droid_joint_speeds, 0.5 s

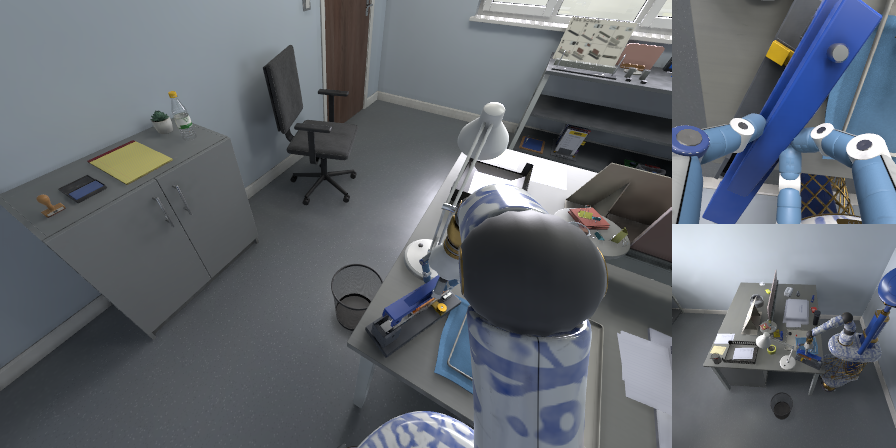R joints -51 30 -36 107 26 51 117, 465 184 147, -1 5 -100, -43 -90 -4, 18, tips 0 -24 147, 8 10 142, -8 10 141. Torso joints 478. Base. Head 31 46. Camera 9 193 764, 59 36 -72, 52 -85 0

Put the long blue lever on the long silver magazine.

[0.44, -0.23, 0.27, 0.42, 0.59, -0.38, -0.73, 0.98, 0.000, 0.000, 0.000, 0.000, 0.000, 0.000, 0.000, 0.000, 0.000, 0.000, 0.000, 0.000, 0.000, 0.00, 0.00]
